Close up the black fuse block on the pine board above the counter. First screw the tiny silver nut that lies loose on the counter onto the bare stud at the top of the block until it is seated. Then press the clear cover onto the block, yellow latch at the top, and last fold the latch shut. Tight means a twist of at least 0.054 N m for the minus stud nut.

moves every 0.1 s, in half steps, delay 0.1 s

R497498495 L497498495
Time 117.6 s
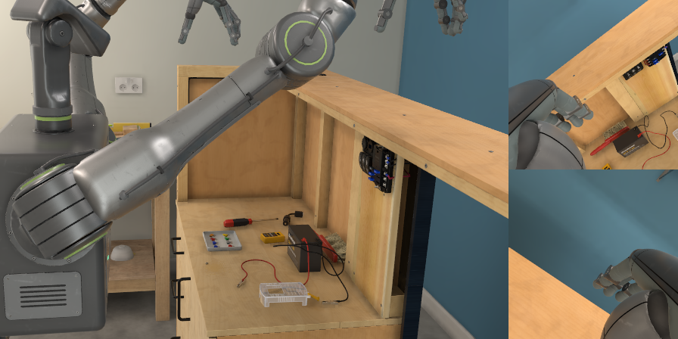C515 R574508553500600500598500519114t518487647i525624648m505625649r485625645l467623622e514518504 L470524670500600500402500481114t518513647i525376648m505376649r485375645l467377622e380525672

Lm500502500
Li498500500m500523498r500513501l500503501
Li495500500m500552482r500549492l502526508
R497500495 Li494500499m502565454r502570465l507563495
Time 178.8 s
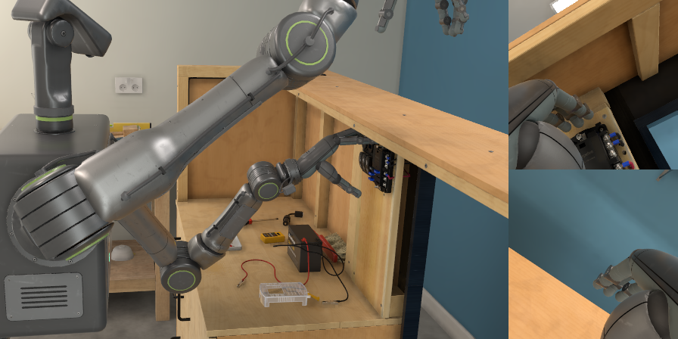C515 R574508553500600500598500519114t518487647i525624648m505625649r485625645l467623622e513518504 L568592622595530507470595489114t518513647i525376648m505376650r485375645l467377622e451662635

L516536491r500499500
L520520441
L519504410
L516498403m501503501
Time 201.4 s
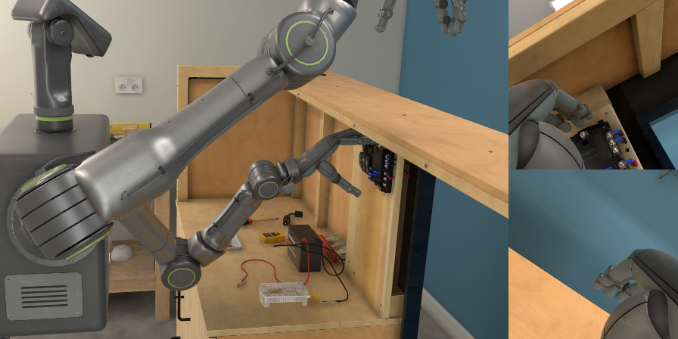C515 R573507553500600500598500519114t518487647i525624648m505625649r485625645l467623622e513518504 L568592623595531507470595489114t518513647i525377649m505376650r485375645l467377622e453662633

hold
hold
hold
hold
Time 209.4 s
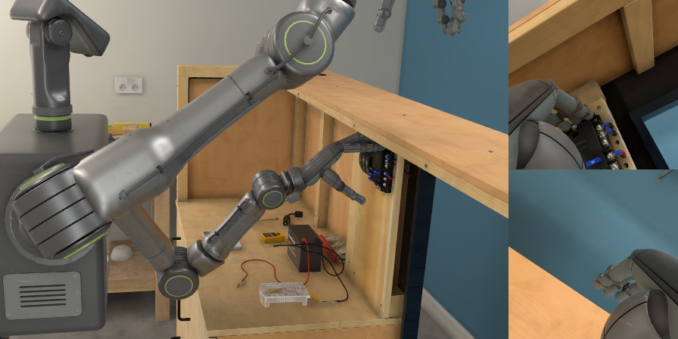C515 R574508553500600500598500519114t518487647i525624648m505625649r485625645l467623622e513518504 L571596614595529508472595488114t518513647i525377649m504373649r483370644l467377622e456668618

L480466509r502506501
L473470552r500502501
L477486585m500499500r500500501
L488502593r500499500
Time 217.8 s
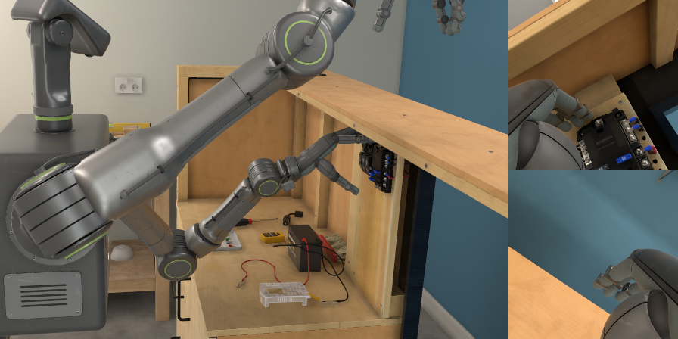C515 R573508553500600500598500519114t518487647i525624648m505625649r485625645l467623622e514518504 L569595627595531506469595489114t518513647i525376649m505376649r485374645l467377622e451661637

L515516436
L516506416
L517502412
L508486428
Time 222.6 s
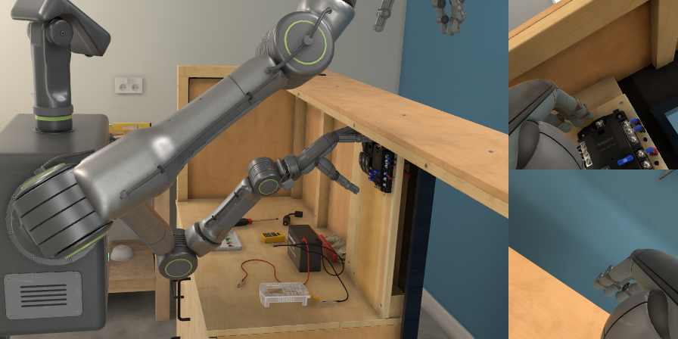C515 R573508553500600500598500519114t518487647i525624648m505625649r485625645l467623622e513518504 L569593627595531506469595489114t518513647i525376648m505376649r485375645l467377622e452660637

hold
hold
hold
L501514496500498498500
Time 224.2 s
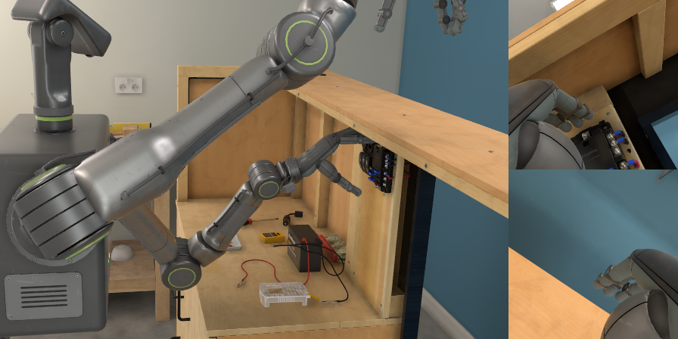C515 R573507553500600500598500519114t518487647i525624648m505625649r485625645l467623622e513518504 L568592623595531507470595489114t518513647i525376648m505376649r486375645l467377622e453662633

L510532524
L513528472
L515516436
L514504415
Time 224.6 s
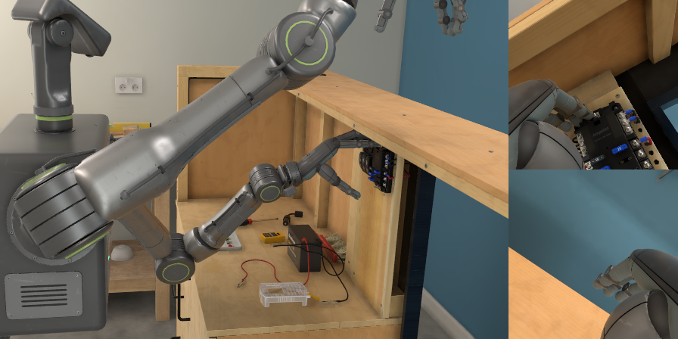C515 R574508553500600500598500519114t518487647i525624648m505625649r485625645l467623622e514518504 L570596624595530507471595488114t518513647i523372647m504373649r486374645l467377622e451664631

L517500410m501503500
L506484428m502505501r500503500
L495472461m502507501
L480466509m501504501r502505501
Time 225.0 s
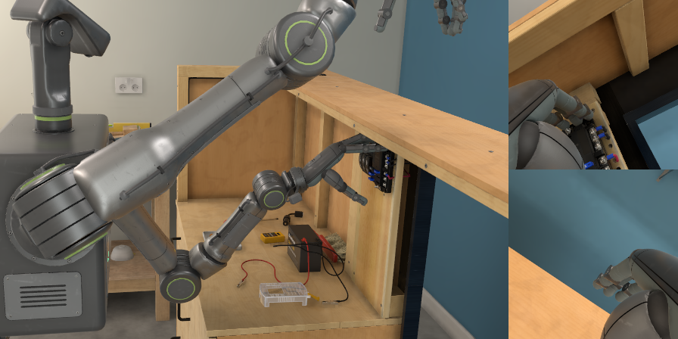C515 R574508552500600500598500519114t518487647i525624648m505625649r485625645l467623622e513518504 L572595612595530508471595488114t518513647i525376648m505376649r485374644l467377622e457668617

R494498499 L471468552m500501500
L477486585m499499500
L488502593m499498500r500499500
L501520565
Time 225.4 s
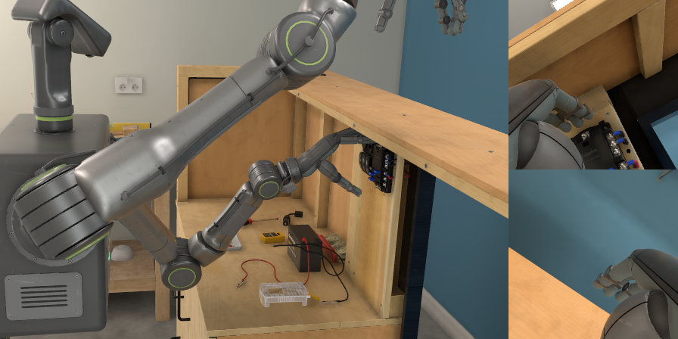C515 R573508553500600500598500519114t518487647i525624648m505625649r485625645l467623622e513518504 L568592623595531507470595489114t518513647i525376648m505376649r486375645l467377622e453662633

L508532524
L513528472
L515516436
L514504415
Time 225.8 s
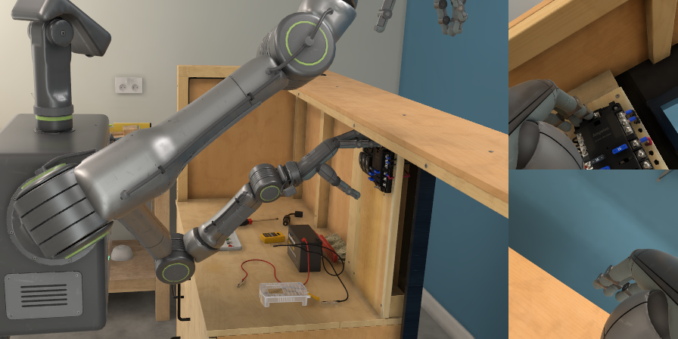C515 R574508553500600500598500519114t518487647i525624648m505625649r485625645l467623622e514518504 L570596624595530507471595488114t518513647i523373647m504373649r485375645l467377622e451664631

L517500410
L506486430m502505501
L495472461m502507501r500502501
L480466509r502505501
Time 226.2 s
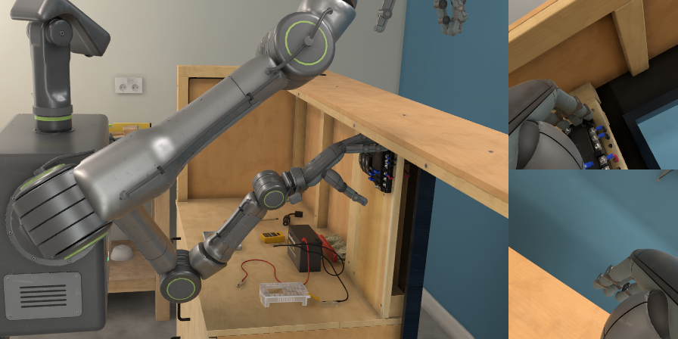C515 R574508552500600500598500519114t518487647i525624648m505625649r485625645l467623622e513518504 L572595612595530508471595488114t518513647i525376648m505375649r485373644l467377622e457668617

L471468552m500502500
L477486585m500499500
L488502593m499498500r500499500
L501520565
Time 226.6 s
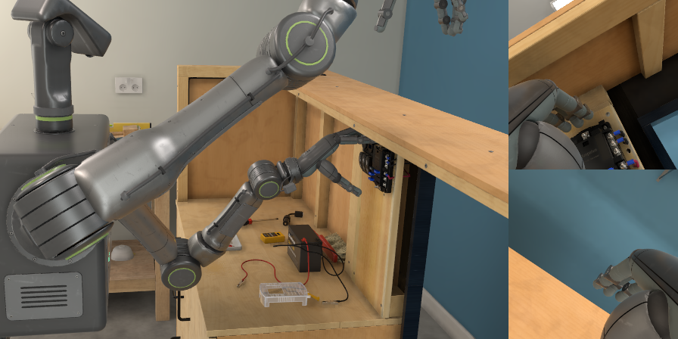C515 R573508553500600500598500519114t518487647i525624648m505625649r485625645l467623622e513518504 L568592623595531507470595489114t518513647i525376648m505376649r486375645l467377622e453662633

L508532524
L513528472
L515516436
L516504416m501501500
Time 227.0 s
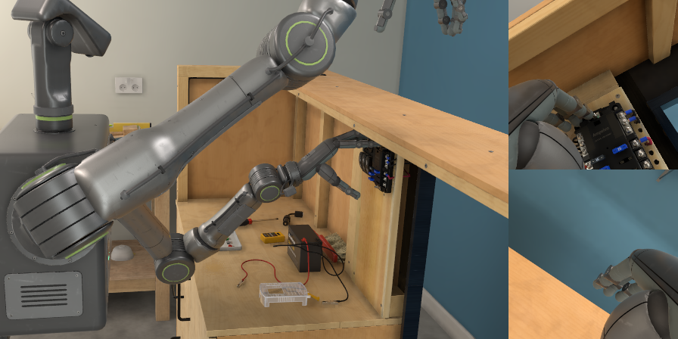C515 R574508553500600500598500519114t518487647i525624648m505625649r485625645l467623622e514518504 L570596624595530507471595488114t518513647i523372647m504373649r485374645l467377622e451664631

L517500410
L506484430m502505501
L495472459m502507502r500502501
L480466509r502505501
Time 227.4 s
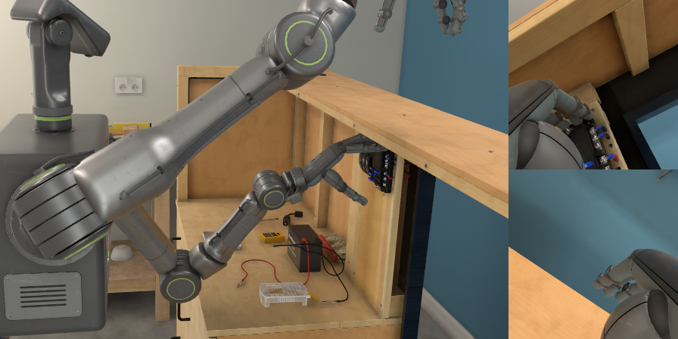C515 R574508552500600500598500519114t518487647i525624648m505625649r485625645l467623622e513518504 L572595612595530508471595488114t518513647i525376648m505376649r485373644l467377622e457668617

L471470552m500501500
L475486585m500498500
L488502593r500499500
L501520565
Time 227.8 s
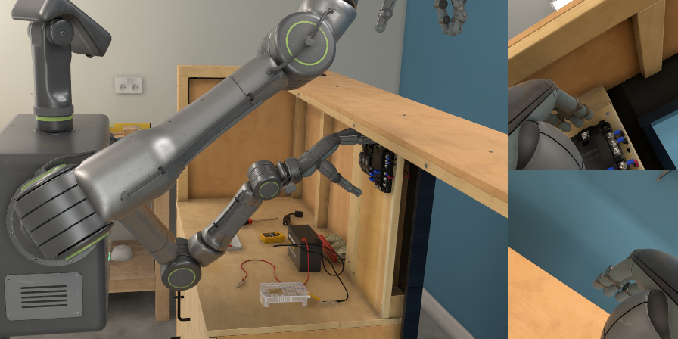C515 R573508553500600500598500519114t518487647i525624648m505625649r485625645l467623622e513518504 L568592623595531507470595489114t518513647i525376648m505376650r485375645l467377622e453662633

L510532524
L513528472
L515514436
L514504415m500502500
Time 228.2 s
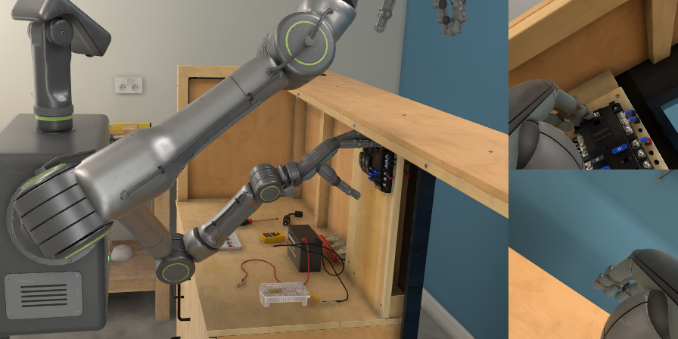C515 R574508553500600500598500519114t518487647i525624648m505625649r485625645l467623622e514518504 L570596624595530507471595488114t518513647i523372647m505372649r485374645l467377622e451664631

L515500409
L506486428m501505500
L495472459m501506501r500502500
L480466509r502505501
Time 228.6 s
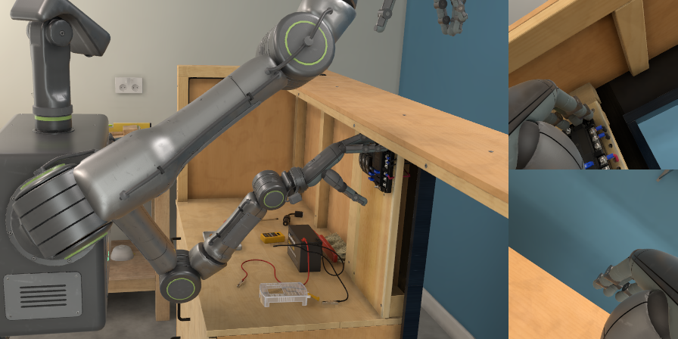C515 R574508552500600500598500519114t518487647i525624648m505625649r485625645l467623622e513518504 L572595612595530508471595488114t518513647i525376648m505375649r485373644l467377622e457668617

L471468552
L477486585m500499500
L488502593r500499500
L501520565
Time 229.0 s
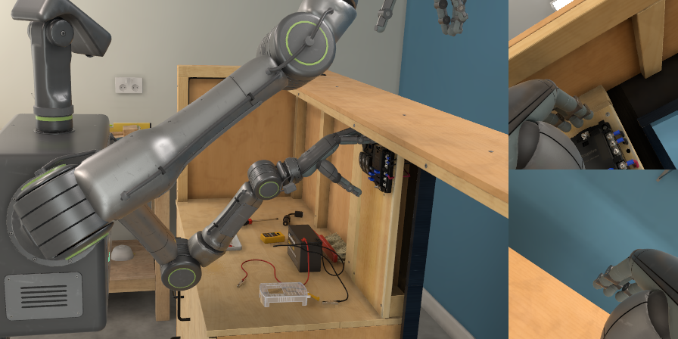C515 R573508553500600500598500519114t518487647i525624648m505625649r485625645l467623622e513518504 L568592623595531507470595489114t518513647i525376648m505376649r485375645l467377622e453662633

L508532524
L513528474
L515516438
L516504416
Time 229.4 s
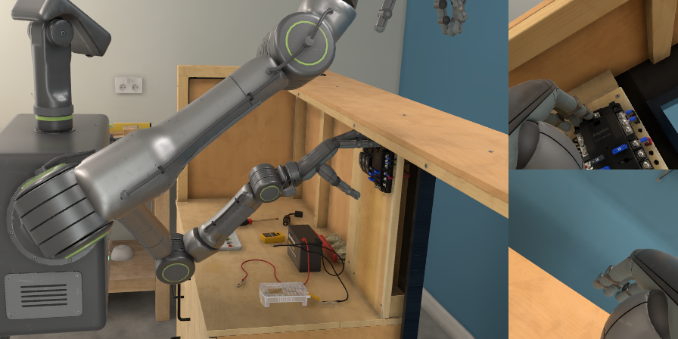C515 R574508553500600500598500519114t518487647i525624648m505625649r485625645l467623622e514518504 L570596625595530507471595489114t518513647i523374648m504373649r485374645l467377622e450663634

L517500410
L506486428m502504501r501503501
L495472459m502506501
L480466509r502505502
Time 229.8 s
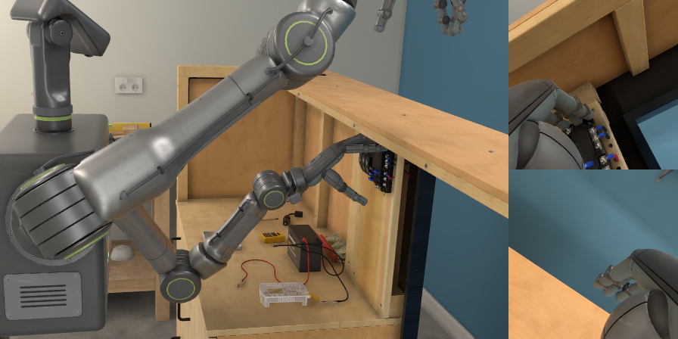C515 R574508552500600500598500519114t518487647i525624648m505625649r485625645l467623622e513518504 L572595612595530508471595488114t518513647i525376648m505375649r485374644l467377622e457668617

L471468552r500502500
L477486585m500499500r499500500
L488500593r500499500
L497504568r500499500
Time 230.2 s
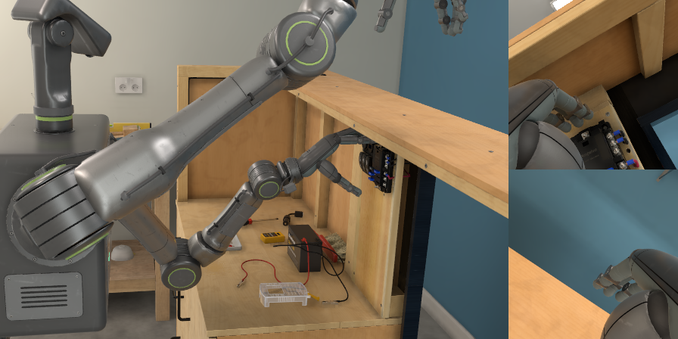C515 R573508553500600500598500519114t518487647i525624648m505625649r485625645l467623622e513518504 L568592623595531507470595489114t518513647i525376648m505376649r485375645l467377622e453662633

L500504536
hold
hold
hold
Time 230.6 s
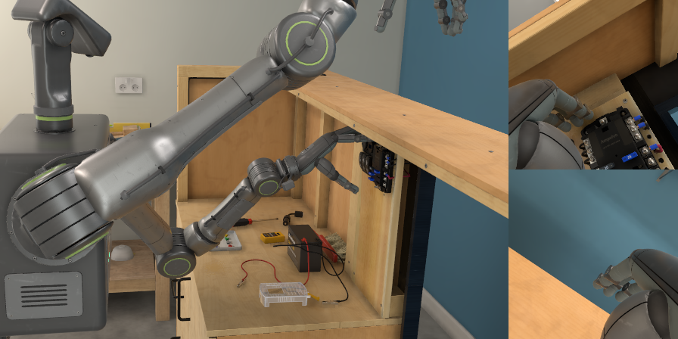C515 R574508552500600500598500519114t518487647i525624648m505625649r485625645l467623622e514518504 L569593628595531507470595489114t518513647i525376648m505376649r485375645l467377622e450660638

hold
L503512494
L507524485
L513526460
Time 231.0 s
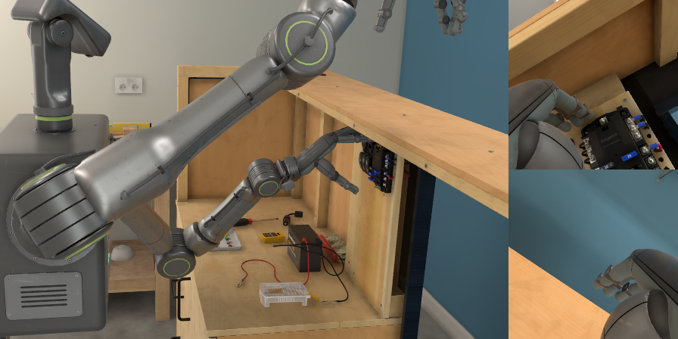C515 R574508553500600500598500519114t518487647i525624648m505625649r485625645l467623622e513518504 L569595627595531507470595488114t518513647i525376648m505376649r485375645l467377622e450661637

L513514433
L514504415m500501500
L515498409
R499500494 L506484428m501504501
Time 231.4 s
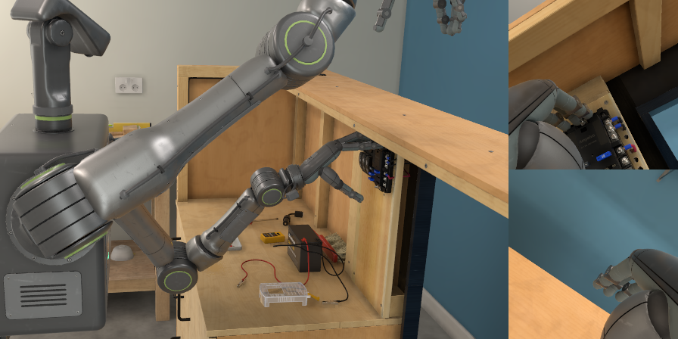C515 R573508553500600500598500519114t518487647i525624648m505625649r485625645l467623622e514518504 L571596619595529508471595488114t518513647i525375648m503371648r485373644l467377622e453666626

L495470459r500502500
L480466511r502505501
L471468554r500501500
L477486587m500499500
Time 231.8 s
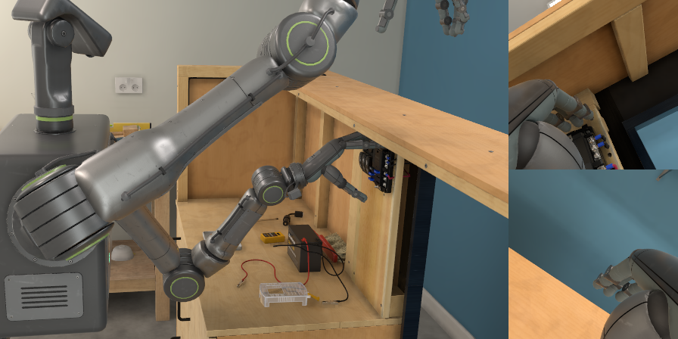C515 R574508552500600500598500518114t518487647i525624648m505625649r485625645l467623622e513518504 L571593613595531507470595488114t518513647i525376648m505376649r485375645l467377622e458667618

R494498499 L488502593
L503522565
L510532524
L513528472
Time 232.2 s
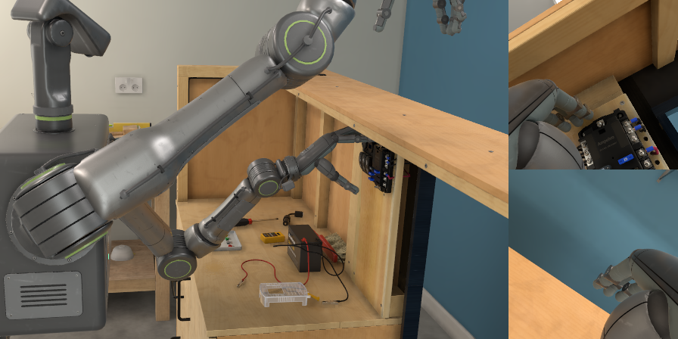C515 R574508553500600500598500519114t518487647i525624648m505625649r485625645l467623622e513518504 L569595627595531507470595488114t518513647i525376648m505375649r485375645l467377622e450661636

L515514436
L514504415m500501500
L515500409m500503500
L506486430m502504501
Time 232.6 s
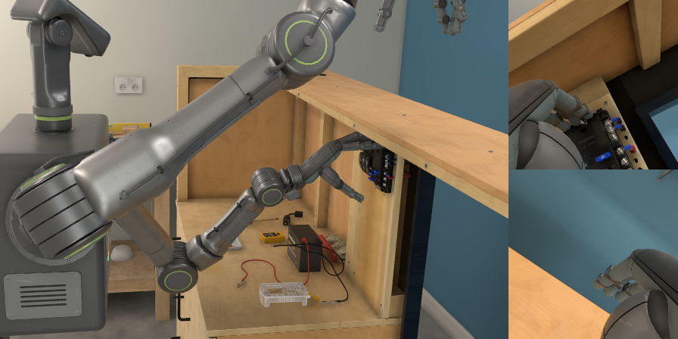C515 R573507553500600500598500519114t518487647i525624648m505625649r485625645l467623622e513518504 L571596617595529508472595488114t518513647i525375648m503371648r485373644l467377622e455667622

L495472459m502506501r501502501
R496500497 L480466509
L471468552m500501500
L477486585m500499500
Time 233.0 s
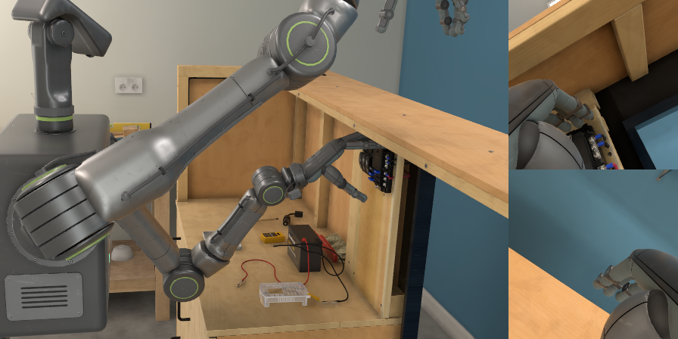C515 R574508552500600500598500519114t518487647i525624648m505625649r485625645l467623622e513518504 L570592615595531507470595489114t518513647i525376648m505377649r485375645l467377622e457665622

R494498499 L488502593
L501520565
L508532524m500499500
R500500490 L513528474
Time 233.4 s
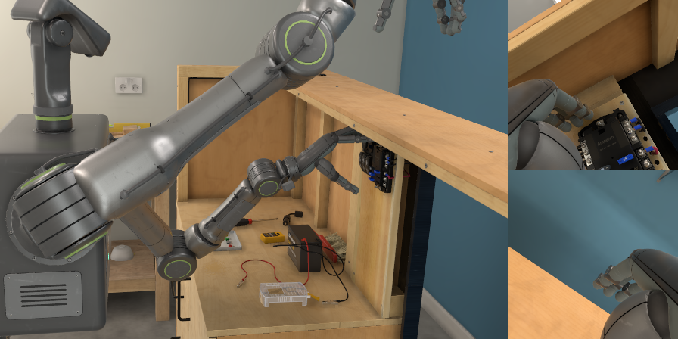C515 R574508553500600500598500519114t518487647i525624648m505625649r485625645l467623622e513518504 L569595627595531507470595488114t518513647i525376648m505376649r485375645l467377622e450661636

L515516438
L514504415
L515500409
L506484428m501504501r501502500
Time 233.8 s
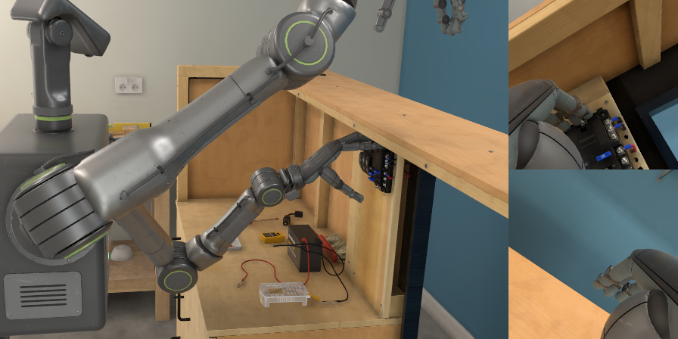C515 R573508553500600500598500519114t518487647i525624648m505625649r485625645l467623622e514518504 L571596617595530508471595488114t518513647i525375648m504372648r485373644l467377622e455667622

L495472459m501506501r500502500
L480466509r502505501
R494498499 L471468552m500501500
L477486585m500499500r500500501
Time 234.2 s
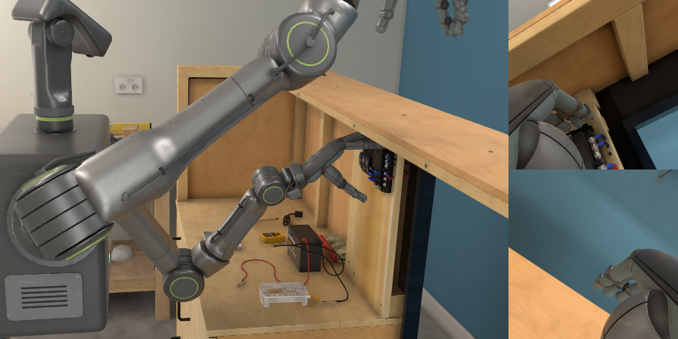C515 R574508552500600500598500519114t518487647i525624648m505625649r485625645l467623622e513518504 L571593613595531507470595488114t518513647i525376648m505377649r485375645l467377622e458667618

L488502593m500498500r500499500
L501520565
L510532524
L513528472
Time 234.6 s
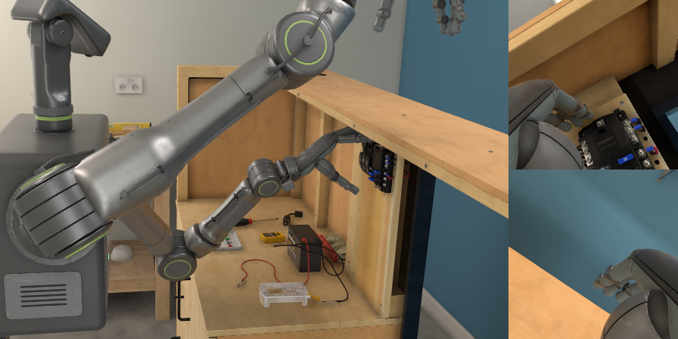C515 R573508553500600500598500519114t518487647i525624648m505625649r485625645l467623622e513518504 L569595627595531507470595488114t518513647i525376648m505375649r485375645l467377622e450661636

L515516436
L514504415
L515500411m500503500
L506486430m501505501
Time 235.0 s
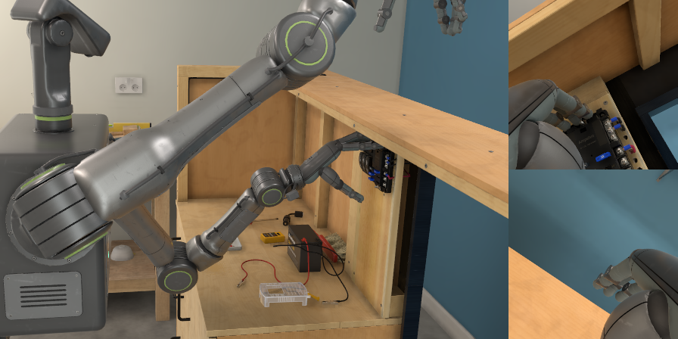C515 R573508552500600500598500519114t518487647i525624648m505625649r485625645l467623622e514518504 L571596617595530508471595488114t518513647i525375648m504372648r485373644l467377622e455667622

L495470461m501506501r500502501
L480466509r502505501
L471468552m501502500
L477486585m500499500r500501500
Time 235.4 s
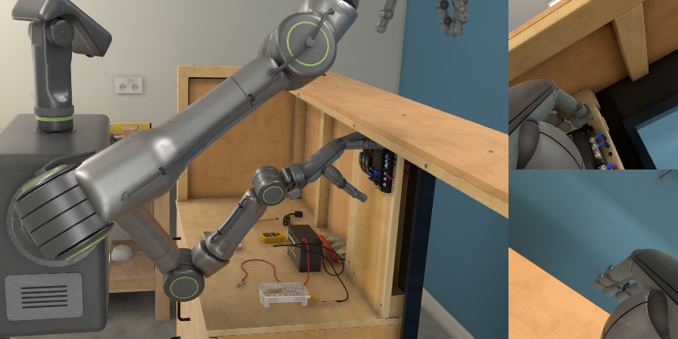C515 R574508552500600500598500519114t518487647i525624648m505625649r485625645l467623622e513518504 L570592615595531507470595489114t518513647i525376648m505377649r485376645l467377622e457665623

L488502593m500498500r500499500
L501520565
L508532524
L513528472
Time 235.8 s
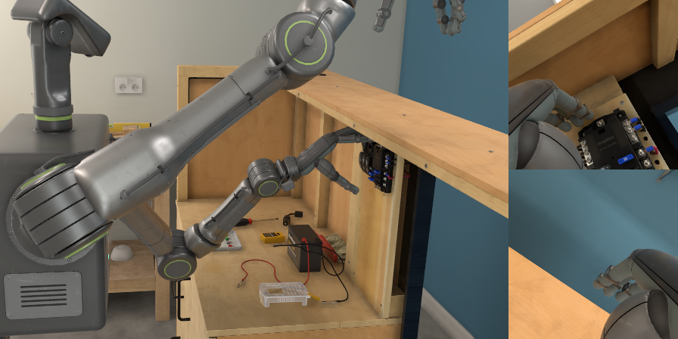C515 R574508553500600500598500519114t518487647i525624648m505625649r485625645l467623622e513518504 L569595627595531507470595488114t518513647i525376648m505376649r485375645l467377622e450661636

L515516436
L515504413m500501500
L515500409m500503500
L506486430m501505501
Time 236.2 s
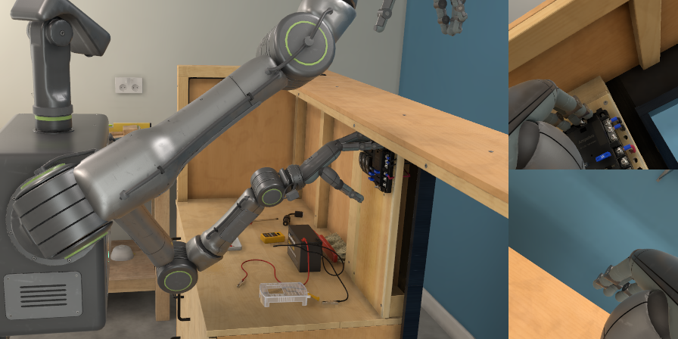C515 R573508553500600500598500519114t518487647i525624648m505625649r485625645l467623622e514518504 L571596617595530508471595488114t518513647i525375648m504372648r485373644l467377622e455667622

L495470461m501505501r500502501
L480466509m501504501r501505501
L471468552m500501500
L477486585m500499500r500501500
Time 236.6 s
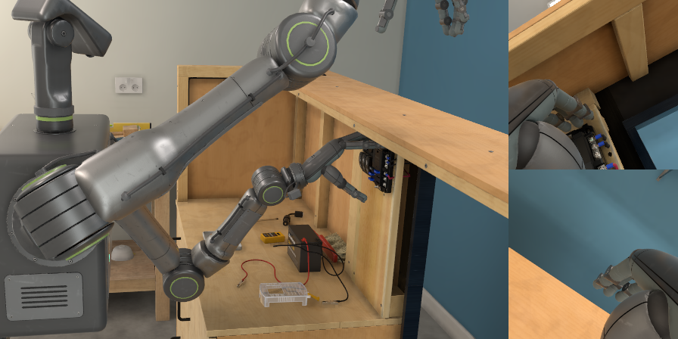C515 R574508552500600500598500519114t518487647i525624648m505625649r485625645l467623622e513518504 L570592615595531507470595489114t518513647i525376648m505377649r485376645l467377622e457665622

L488502593r500499500
L501520565
L508532524
L513528474
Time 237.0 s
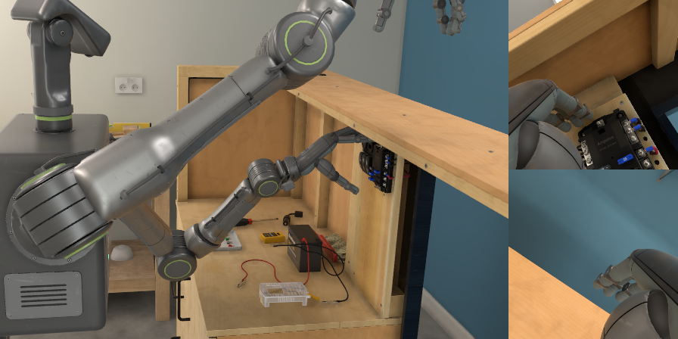C515 R574508553500600500598500519114t518487647i525624648m505625649r485625645l467623622e513518504 L569595627595531507470595488114t518513647i525376648m505376649r485375645l467377622e450662636

L515516436
L516504416
L515500409
L506486430m501505501
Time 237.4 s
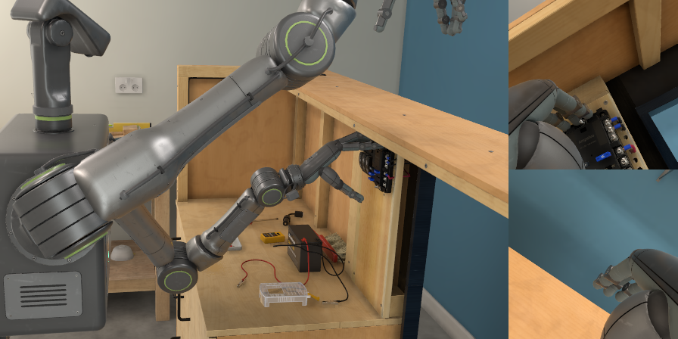C515 R573508553500600500598500519114t518487647i525624648m505625649r485625645l467623622e514518504 L571596617595530508471595488114t518513647i525375648m504372648r485373644l467377622e455667622

L495472461
L480466509m501504501r502505501
L471468552
L476486583m500499500r500501500
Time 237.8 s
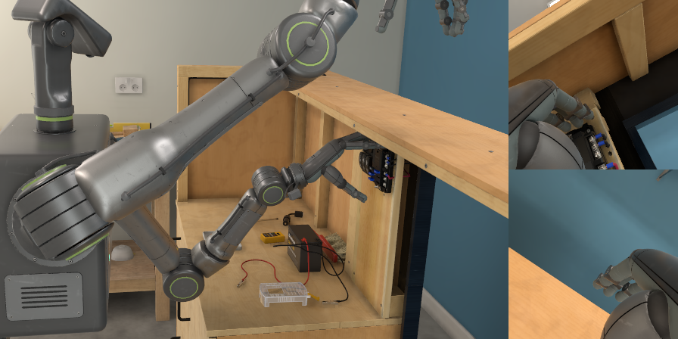C515 R574508552500600500598500519114t518487647i525624648m505625649r485625645l467623622e513518504 L570593615595531507470595489114t518513647i525376648m505377650r485375645l467377622e457665623

L488500593r500499500
L498504569r500499500
L502502537
hold
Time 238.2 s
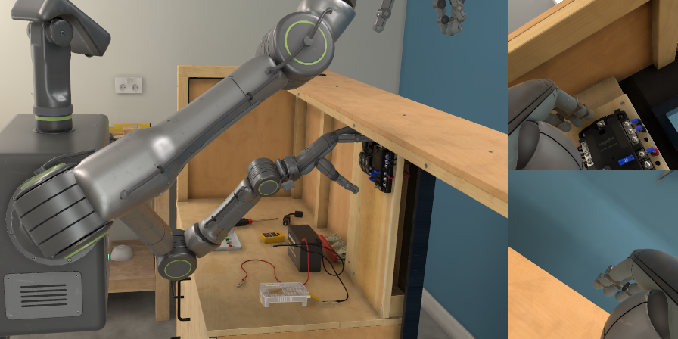C515 R574508553500600500598500519114t518487647i525624648m505625649r485625645l467623622e513518504 L569593628595531507470595488114t518513647i525376648m505376649r485375645l467377622e451660638

L498498498
hold
hold
hold
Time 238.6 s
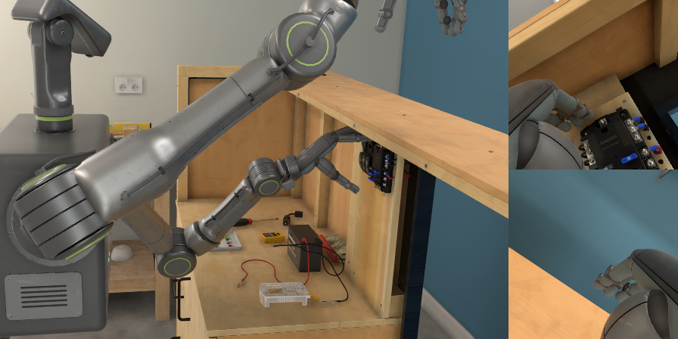C515 R574508552500600500598500519114t518487647i525624648m505625649r485625645l467623622e514518504 L569593628595531507470595489114t518513647i525376648m505376649r485375645l467377622e451660638

L501514494
L507526485
L511528459
L513516435
